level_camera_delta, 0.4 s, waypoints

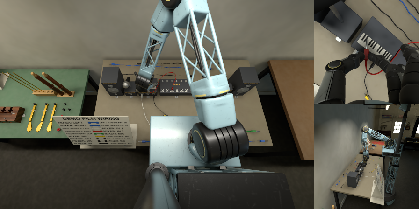R -101 973 520, -9 94 33, 82 -12 56, 6, tips 0 -17 175, 30 94 176, 0 13 177, -30 102 174. Base. Head 0 69. Camera 1113, 0 93 36, 100 0 0

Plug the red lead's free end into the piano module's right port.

R507527433510533498494t500528485i500500500m500458473r500506496 B500500500 E500499
